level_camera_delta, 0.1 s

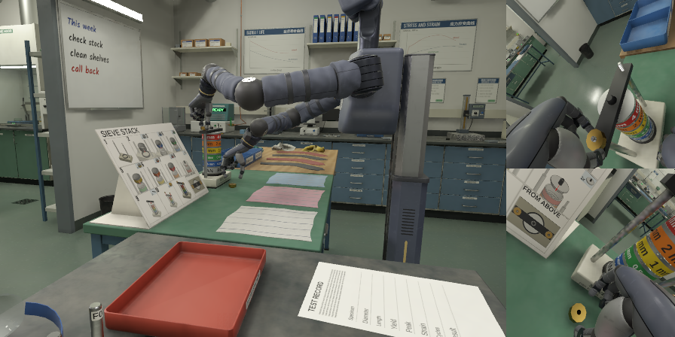R -80 278 1380, 0 100 0, -97 0 26, 31, tips 15 15 124, 15 78 125, 6 44 75, -10 40 66, -21 39 59. L -195 81 1385, 0 100 -1, 55 -1 -83, 14, tips 17 -26 124, 15 -66 125, 6 -44 63, -10 -43 56, -22 -42 51. Base. Camera 1150, 0 18 98, 100 -1 0

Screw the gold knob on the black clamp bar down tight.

R500500500t500500500i500500500m500500500r499500500l500500500 L499500499500499500486t499497500i501504500m500500500r500500500l501501501 B500500500
